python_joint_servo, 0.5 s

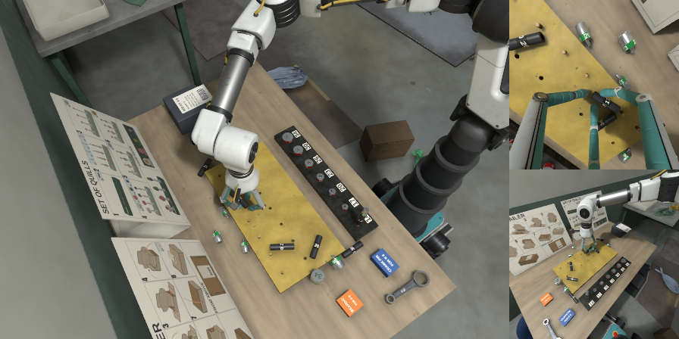R joints 82 44 -102 76 -93 72 -71, 582 -238 41, 0 -1 -100, 25 -97 1, 26, tips 0 -19 199, 17 10 200, -17 9 200. Torso joints 432. Base. Camera 765 130 946, -25 -43 -87, -82 57 -4
arm.servo_j([1.429, 0.765, -1.777, 1.331, -1.615, 1.249, -1.233])
arm.gripper.move(0.026)
arm.move_thumb(0.000, -0.019, 0.199)
arm.move_index(0.017, 0.010, 0.200)
arm.move_middle(-0.017, 0.009, 0.200)
torso.move(0.432)
base.move(0.000, 0.000, 0.000)

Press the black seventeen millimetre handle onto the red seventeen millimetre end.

arm.servo_j([1.421, 0.753, -1.805, 1.313, -1.609, 1.216, -1.239])
arm.move_thumb(0.000, -0.019, 0.200)
